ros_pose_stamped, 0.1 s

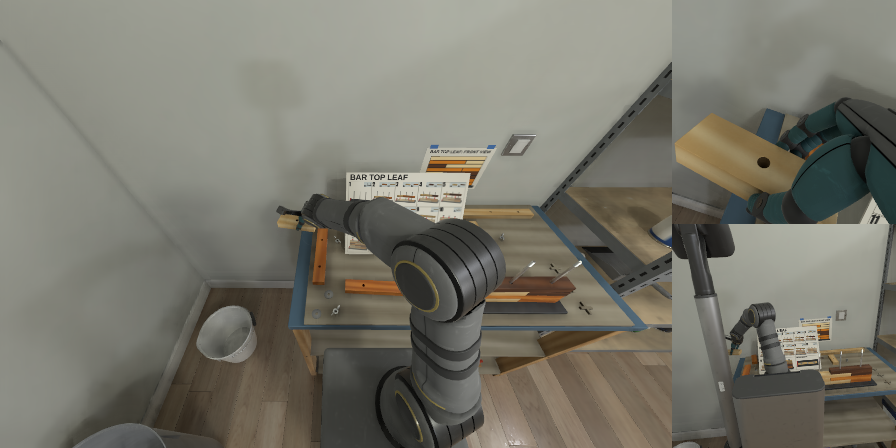R 505 269 202, 8 43 -90, 98 -19 0, 34, tips 13 15 104, 17 62 106, 4 62 105. Base. Head 0 47. Camera 19 159 712, 68 0 -73, 0 -100 0
pose: {position: {x: 0.5054, y: 0.2692, z: 0.2016}, orientation: {x: -0.751, y: -0.620, z: -0.174, w: 0.145}}
gripper: {position: 0.0344}
thumb: {thumb_x: 0.0132, thumb_y: 0.0151, thumb_z: 0.1043}
index: {index_x: 0.0175, index_y: 0.0620, index_z: 0.1056}
middle: {middle_x: 0.0038, middle_y: 0.0623, middle_z: 0.1051}
base: {forward: 0.0000, left: 0.0000, turn_left: 0.000}
head: {pan: 0.000, tilt: 0.819}

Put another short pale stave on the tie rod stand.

pose: {position: {x: 0.5091, y: 0.2010, z: 0.2182}, orientation: {x: -0.752, y: -0.620, z: -0.172, w: 0.144}}
gripper: {position: 0.0197}
thumb: {thumb_x: 0.0145, thumb_y: 0.0369, thumb_z: 0.0986}
index: {index_x: 0.0170, index_y: 0.0473, index_z: 0.1023}
middle: {middle_x: 0.0039, middle_y: 0.0548, middle_z: 0.1032}
